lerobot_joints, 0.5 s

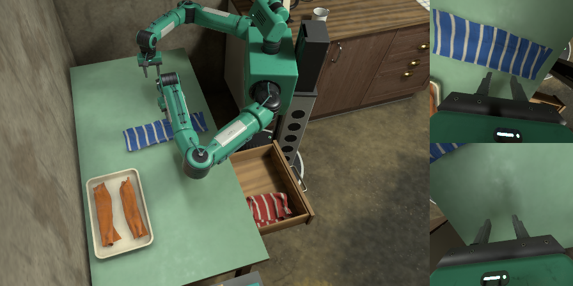R joints 91 23 -79 92 91 -102 -32, 598 -61 932, -1 -1 -100, 98 19 -1, 48. L joints 96 52 -82 123 100 -98 10, 467 208 935, -1 -1 -100, -88 -47 1, 42. Torso joints 499. Base. Camera 278 1251 2139, 0 -60 -80, -100 -3 2
{"right_j1.pos": 90.8, "right_j2.pos": 23.4, "right_j3.pos": -78.9, "right_j4.pos": 91.8, "right_j5.pos": 91.4, "right_j6.pos": -101.9, "right_j7.pos": -32.4, "right_grip.pos": 44, "left_j1.pos": 95.7, "left_j2.pos": 51.5, "left_j3.pos": -82.2, "left_j4.pos": 122.6, "left_j5.pos": 100.0, "left_j6.pos": -98.0, "left_j7.pos": 9.9, "left_grip.pos": 38, "t1.pos": 499.2, "forward.pos": 0.0, "left.pos": 0.0, "turn_left.pos": 0.0}

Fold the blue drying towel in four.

{"right_j1.pos": 91.4, "right_j2.pos": 24.6, "right_j3.pos": -79.2, "right_j4.pos": 88.2, "right_j5.pos": 90.9, "right_j6.pos": -101.8, "right_j7.pos": -45.8, "right_grip.pos": 44, "left_j1.pos": 96.2, "left_j2.pos": 50.6, "left_j3.pos": -81.8, "left_j4.pos": 125.7, "left_j5.pos": 101.3, "left_j6.pos": -97.9, "left_j7.pos": 5.8, "left_grip.pos": 38, "t1.pos": 498.7, "forward.pos": 0.0, "left.pos": 0.0, "turn_left.pos": 0.0}
